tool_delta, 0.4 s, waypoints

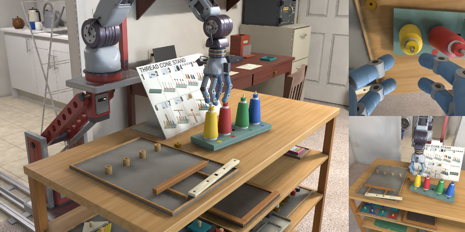R 145 379 1310, 0 100 -1, 70 0 71, 30, tips 18 -23 146, 18 23 147, -18 23 146, -18 -23 147. Base. Camera 564, 0 32 95, 100 0 0

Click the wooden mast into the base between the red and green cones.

R464429513503492564500t500500500i500500500m500500500r500500500 B500500500
